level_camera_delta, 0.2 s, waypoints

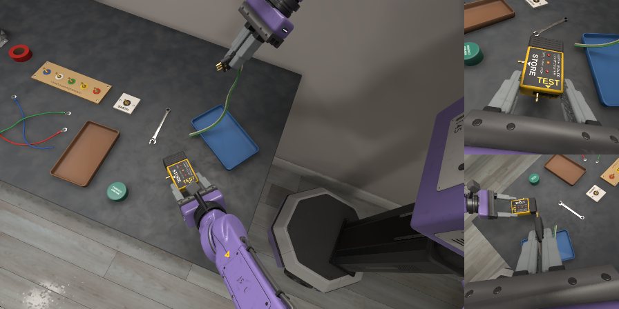R 41 388 398, -55 77 -34, -53 0 85, 9. L -58 625 197, -43 57 69, 87 8 48, 60. Camera 705, 8 91 42, 100 -9 0

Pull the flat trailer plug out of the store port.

R500500500500500500491 L499537495506494494490
